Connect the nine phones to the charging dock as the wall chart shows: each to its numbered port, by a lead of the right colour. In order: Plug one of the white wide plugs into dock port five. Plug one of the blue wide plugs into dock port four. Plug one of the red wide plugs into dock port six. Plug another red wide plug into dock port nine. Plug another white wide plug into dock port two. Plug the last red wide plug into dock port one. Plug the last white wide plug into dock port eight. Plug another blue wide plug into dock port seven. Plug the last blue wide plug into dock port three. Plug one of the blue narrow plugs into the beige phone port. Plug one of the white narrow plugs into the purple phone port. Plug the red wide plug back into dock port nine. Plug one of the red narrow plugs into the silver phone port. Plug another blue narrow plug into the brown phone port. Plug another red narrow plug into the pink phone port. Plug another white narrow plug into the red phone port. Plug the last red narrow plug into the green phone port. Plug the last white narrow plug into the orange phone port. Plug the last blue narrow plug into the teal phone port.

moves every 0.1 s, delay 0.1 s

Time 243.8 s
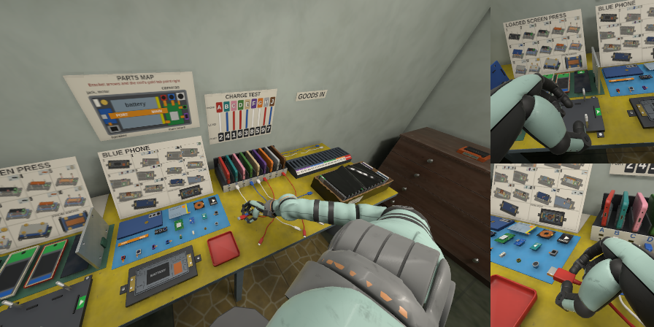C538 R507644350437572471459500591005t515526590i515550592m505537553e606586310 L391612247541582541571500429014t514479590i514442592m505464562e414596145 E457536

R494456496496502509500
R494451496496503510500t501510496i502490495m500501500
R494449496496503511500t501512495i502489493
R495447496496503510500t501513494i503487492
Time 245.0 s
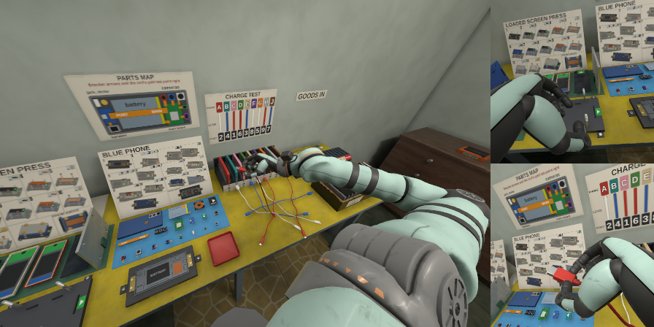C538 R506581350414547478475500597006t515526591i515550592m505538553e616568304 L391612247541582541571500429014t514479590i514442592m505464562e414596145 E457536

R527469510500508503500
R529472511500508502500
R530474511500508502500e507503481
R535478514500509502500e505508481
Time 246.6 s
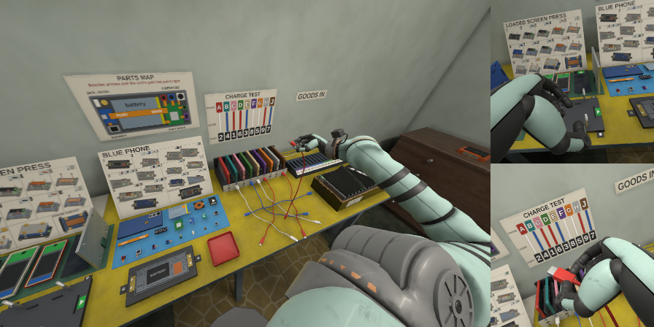C538 R547579377412543519522500598006t515526590i515550592m505538553e617583286 L391612247540582541571500429014t514479590i514442592m505464562e413596145 E457536

R466537507499508495500t501517491i503484489e478535518
R462535507498508495500t501518490e472539520
R461535507498508495500
R463535506498509494500
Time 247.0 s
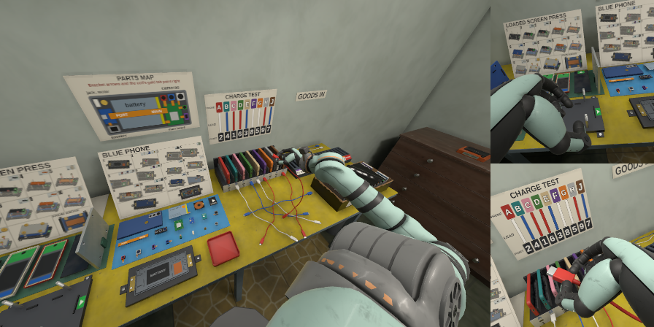C538 R535594380417548527531501595005t515526590i516550592m505538552e609596292 L391612247540582541571500430014t514479590i514442592m505464562e413596145 E457536

R466536505497512493500i503483488
R469538504496514492500
R471540503496515492500
R472541503496516492500
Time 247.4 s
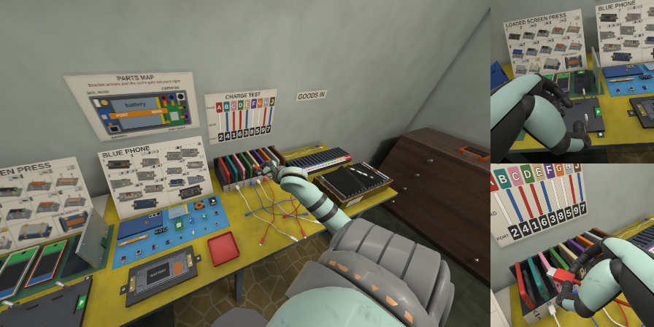C538 R518614383429558540549501587006t515526590i515550592m505538552e585618297 L391613247540582541571500430014t514479590i514442592m505464562e414596145 E457536

R473541503495516492500e447526500
R475541504494516492500e450519501
R477541505495516493500e451515500
R479538507496513494500e457509502
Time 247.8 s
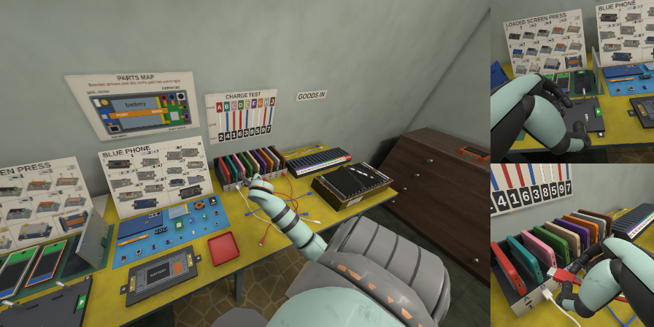C538 R508630385445568549567501574006t515526591i515550592m505538552e568625298 L391613247541582541571500430014t514479590i514442592m505464562e414596145 E457536

R481536508496510495500e465504505
R484532509497509496500e469501507
R487529508497509497500e471499507
R489525507497509497500e473498507
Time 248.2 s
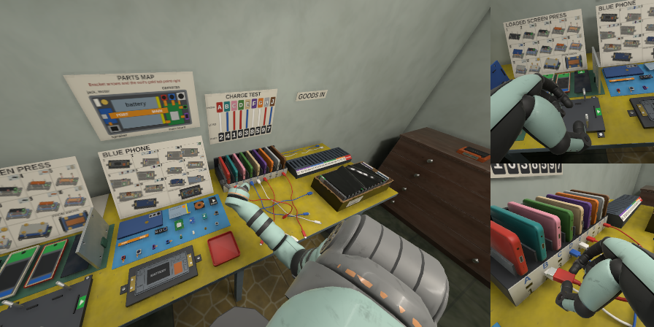C538 R499649389461575554580498560006t515526591i515550592m505538552e548628300 L391613247541582541571500430014t514479590i514442592m505464562e414595145 E457536

R490520505497508497500
R492517506497505499500
R494515508499502500500
R496511508t502516492i503485490
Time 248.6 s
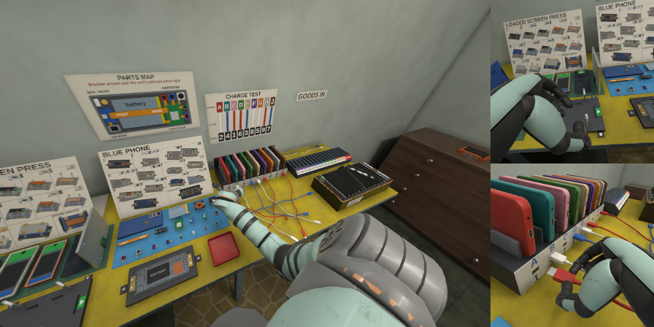C538 R495658392469578554585498552006t515526591i515550592m505538552e540626303 L391612247541582541571500430014t514479590i514442592m505464562e414595145 E457536

R497507507500500500500t502518490i503483488
R499503504t502516492i503485490
Rt501511495i502489493
Rt501508496i501492495
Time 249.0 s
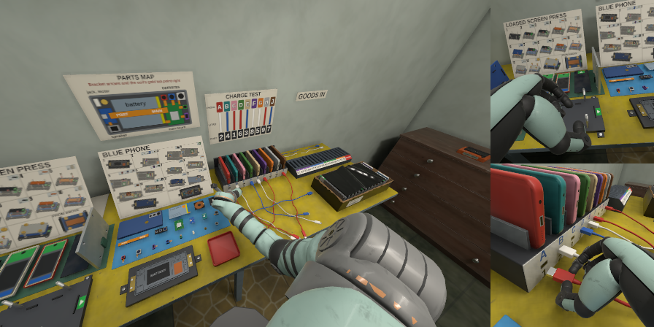C538 R493661395469578554585498552005t515526591i516550592m505538552e538625305 L391612247541582541571500429014t514479590i514442592m505464562e414595145 E457536

hold
hold
hold
hold
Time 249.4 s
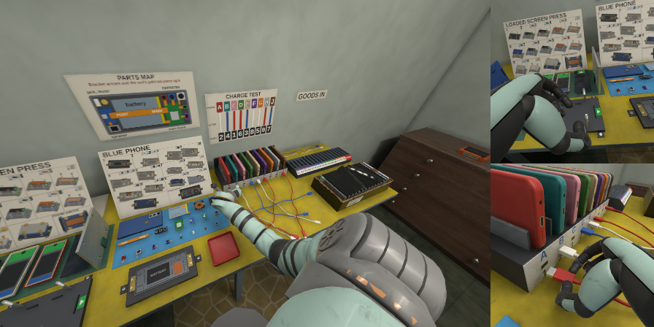C538 R493661395469578554585498552006t515526590i516550592m505538552e538625305 L391612247541582541571500429014t514479590i514442592m505464562e414595145 E457536

hold
R500499504502502501500
R500500507504503503500
R500499505503502502500
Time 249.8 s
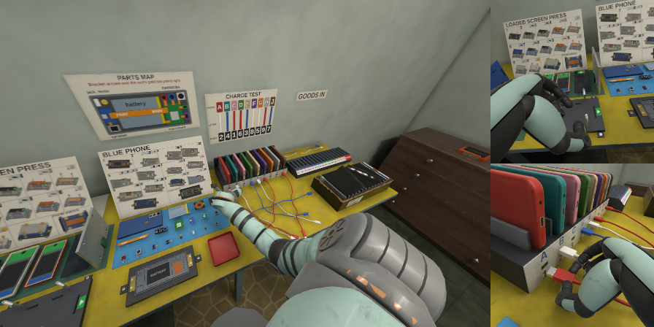C538 R493661396469577556586498551006t515526590i516550592m505538552e537625306 L391612247541582541571500429014t514479590i514442592m505464562e414595145 E457536

hold
R500499501
R500499502
R500500502
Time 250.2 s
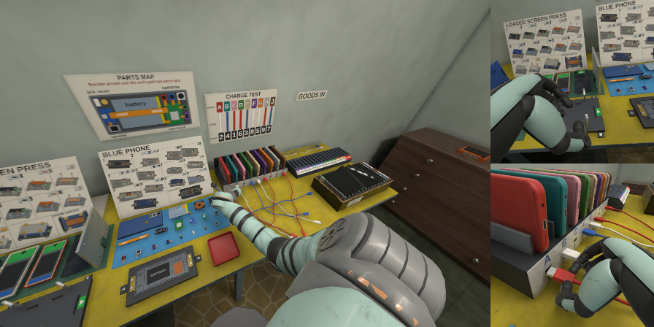C538 R493662397469575558587498550006t515526590i516550592m505538552e537625306 L391612247541582541571500429014t514479590i514442592m505464562e414595145 E457536

R501501502
R502501501
R503500502500501500500i501491495m500500501
R504499502499501500500t501508497i501492495
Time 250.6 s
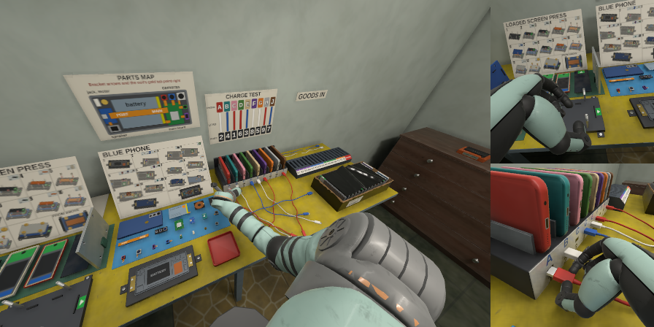C538 R493662398469575558587498549006t515526590i516550592m505538552e537624307 L391612247541582541571500429014t514479590i514442592m505464562e414596145 E457536

R503498502498503499500t501509496
R501497501496507498500t502511495i502490494
R499496500493511497500t502513494i503488493
R497496500492512496500t503515493i503487492
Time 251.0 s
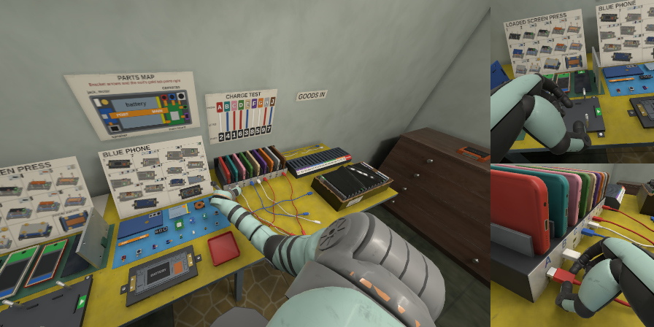C538 R493662398474578557589498545006t515525590i515550592m505538553e533623308 L391612247541582541571500429014t514479590i514442592m505464562e414595145 E457536

R496496500493510497500t503516492i504485490
R498497501497504499500t503518491i504484489
R500498501501498500500
R501499502
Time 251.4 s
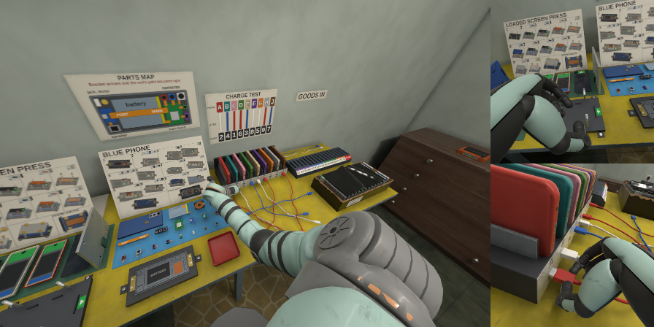C538 R492661398484583553594497533006t515525590i515550592m505538553e525620310 L391613247541582541571500429014t514479590i514442592m505464562e414596145 E457536

hold
R500499501500500501500
hold
hold
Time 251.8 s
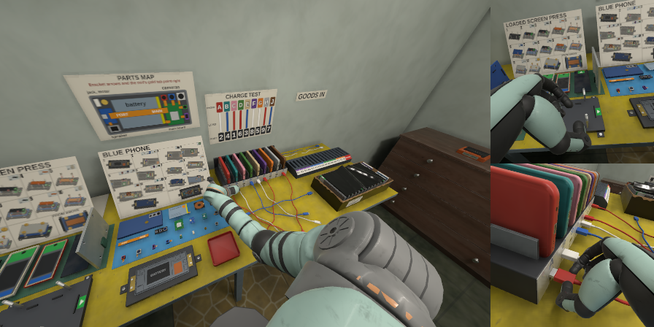C538 R492661398482582554594497535006t515526590i515550592m505538553e525621310 L391612247541582541571500429014t514479590i514442592m505464562e414596145 E457536

hold
hold
hold
Rt504524485i505479483
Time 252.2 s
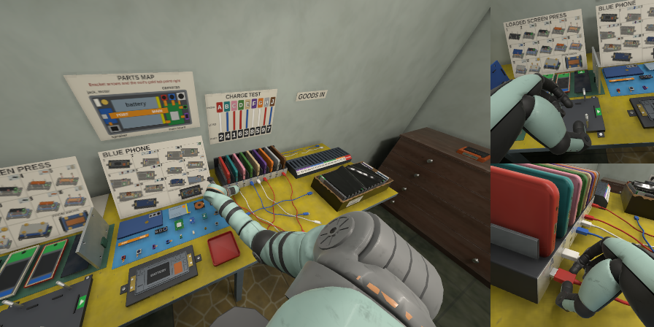C538 R492661398482582554594498535006t515526590i515550592m505538553e525621310 L391612247541582541571500429014t514479590i514442592m505464562e414596145 E457536

R500499502500502500500t505525483i506478481
R499499503500504500500t505527482i506476480
R499499504500504500500
R499498505500504500500
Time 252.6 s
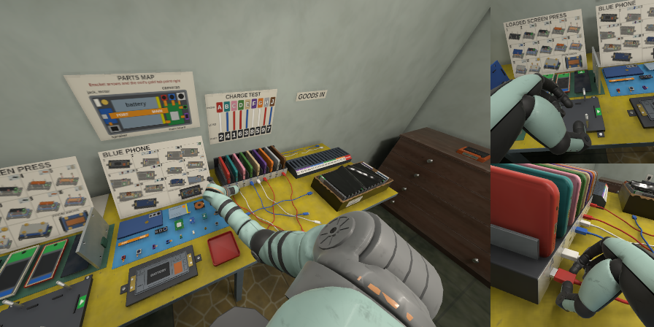C538 R492661399484582554594497533006t514526590i515550592m505538553e524620310 L391612247541582541571500429014t514479590i514442592m505464562e414596146 E457536

R499499506500504500500
R498499507500504501500
R498499507500503501500
R499499506
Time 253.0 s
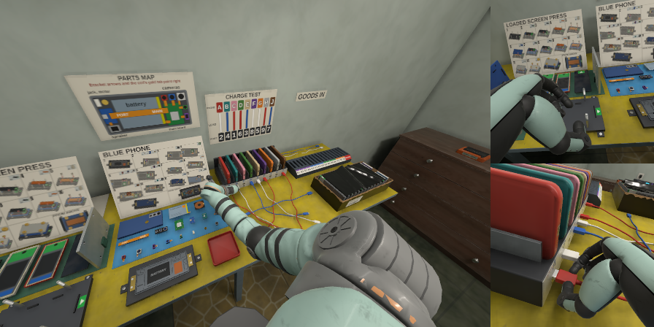C538 R491661400487582555596498527005t513526591i515550592m505538553e520617313 L391612247541582541571500430014t514479590i514442592m505464562e414596146 E457536

hold
hold
hold
R501499501t503515492i503486491
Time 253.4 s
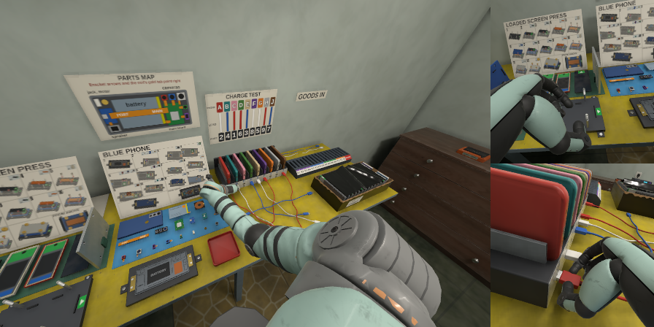C538 R491661400487582555596497526005t513526591i515550592m505538553e520617313 L391613247541582541571500429014t514479590i514442592m505464562e414596146 E457536

R501499500t500501500i500499500
Rt500499500i500501500
R502499499500499500500t500498500i500502500
R505499492500495502500t500497500i500502500e516510492
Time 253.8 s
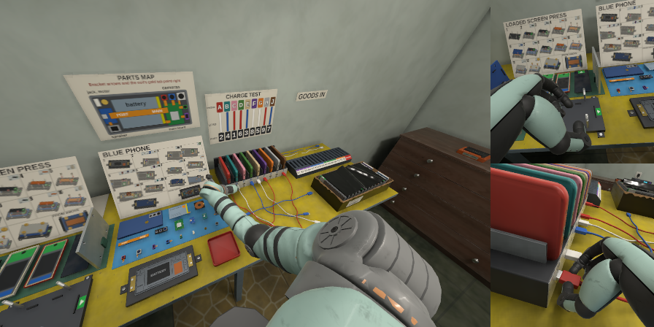C538 R491661400487582555596497526006t513526591i515551592m505538553e520617312 L391613247541582541571500429014t514479590i514442592m505464562e414596145 E457536

R508499485500491503500t500497500i500503500
R507499488500492502500t500497500
Rt500499500i500503500m500500501
Rt501501500m500499504
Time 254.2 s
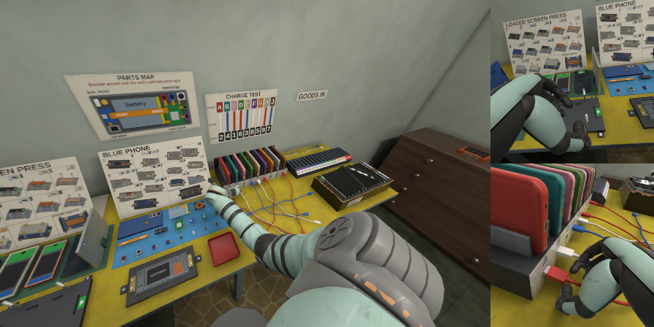C538 R493661396479582554593500536012t513522591i515554592m505538553e528622307 L391612247541582541571500429014t514479590i514442592m505464562e414596145 E457536

Ri500500499m500500505
Rt501502500m500500505
Rm500500505
R502499499m500499504
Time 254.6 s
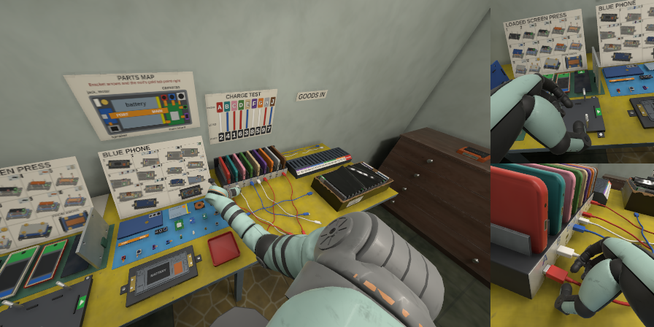C538 R493661396479582554593500536011t514523591i515555592m505538558e528622307 L391613247541582541571500429014t514479590i514442592m505464562e414596145 E457536

Rm500499503
hold
hold
R500499499t500502500i500497500m500500501
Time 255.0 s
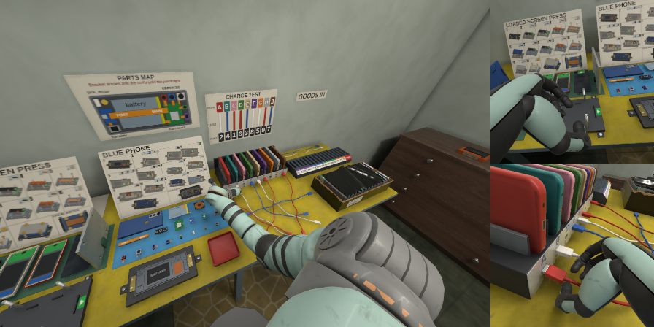C538 R493661396479582554593500536009t514524591i515555591m505537562e528622307 L391613247541582541571500429014t514479590i514442592m505464562e414596145 E457536

R500500499t500504500i500495500
hold
Ri500495500
R500499501500501500500t500502500
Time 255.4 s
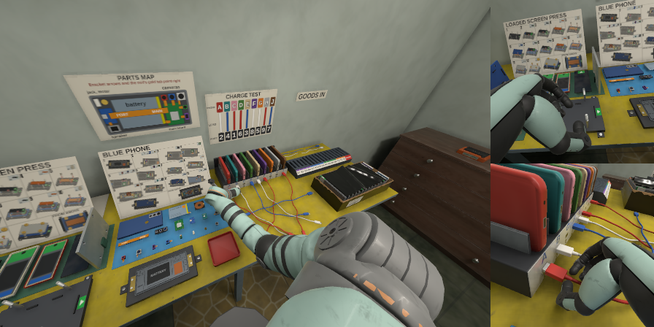C538 R493662395479582554593500536003t514528591i515550592m505537562e528622307 L391613247541582541571500429014t514479590i514442592m505464562e414596145 E457536

R499499502500502500500i500498500
R499498503500503500500t500503500
R498498504500503500500t501505497i501493497m500500499
R498498505500503501500t503512493i503486492m500500497
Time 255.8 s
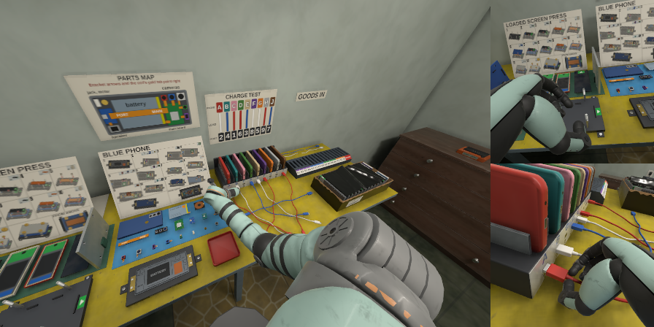C538 R492662396482582554595499532000t513530590i515549592m505537562e525621309 L391613247541582541571500429014t514479590i514442592m505464562e414596146 E457536

R497498506500502501500t504515490i504483489
R497498507500502500500t502511494i502487493m500500497
R497498508500502500500t502509495i502489495m500500497
R497499509t502507496i502491496
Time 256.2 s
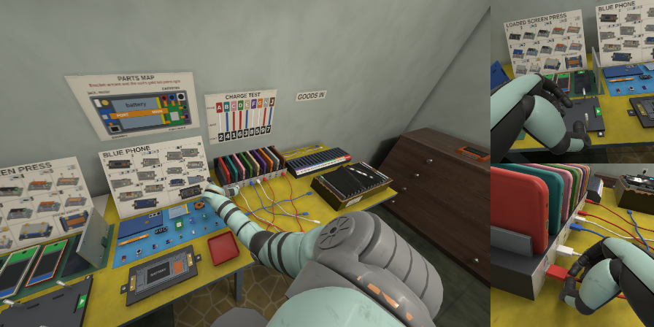C538 R491661397483582555596500529000t514532589i516546590m505537559e524620310 L391612247540582541571500430014t514479590i514442592m505464562e414596146 E457536

R497499508t501506497i501492497m500500497
Rt502503498i501494498
R497499506500500500500t502502499i501495499m500500497
Rt501501500i500496500
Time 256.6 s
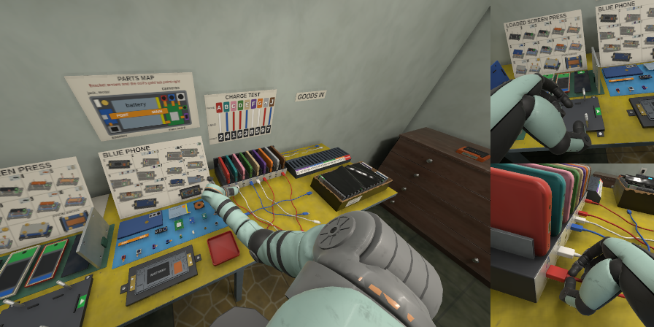C538 R491661398484582555596500528000t514532589i516546590m506537556e523620311 L391612247540582541571500430014t514479590i514442592m505464562e413596146 E457536

Rt501500500i500497500m500501498
Ri500498500m500501500
R499499503t501497501i500501501m500500502
R501499501t501493502i499507501m500499506
R501500500t500490502i498511501m500499506
